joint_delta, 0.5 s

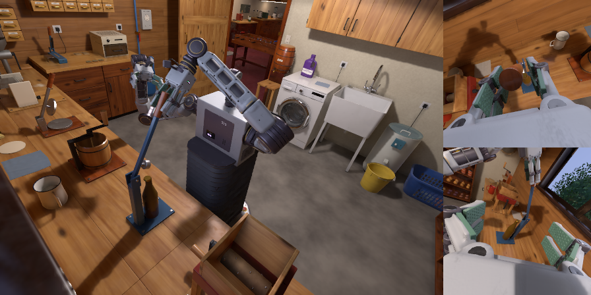R joints 37 50 28 129 -61 84 -15, 360 -252 477, 39 90 -19, 91 -34 23, 112. L joints 129 28 -72 95 -93 105 65, 510 50 538, 69 0 -72, -2 -100 -2, 46. Torso joints 235. Camera 948 634 908, -66 -46 -59, -64 76 12

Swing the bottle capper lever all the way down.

R500500500500500500500500 L525500445468532463479501
